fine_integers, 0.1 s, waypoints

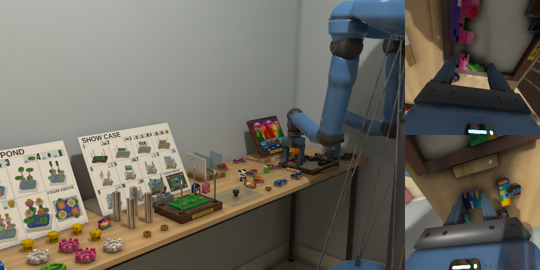R 380 -263 26, 0 0 -100, 100 -6 0, 39. L 430 14 36, 0 1 -100, -100 -1 0, 72. Base. Camera -747 1731 603, 71 -67 -21, -69 -73 0
37994,-26310,2634,22913,21473,20,3850,42996,1394,3583,-22258,22124,66,7159,0,0,0

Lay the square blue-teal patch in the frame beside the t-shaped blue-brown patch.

37969,-26234,5142,22979,21390,29,2851,43676,2270,5731,-20946,23368,65,7159,-28,-63,5
